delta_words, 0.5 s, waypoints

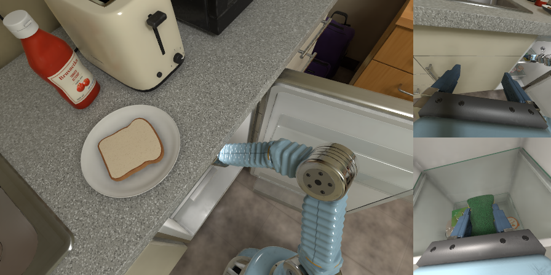R -169 780 383, -65 57 51, 62 0 78, 47. L -223 471 -334, -56 45 69, 78 1 62, 94. Camera 1317, -8 89 45, 100 9 0

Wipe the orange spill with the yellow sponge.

R left 54 down 2 near 70 tipaway 0 close 1 L right 0
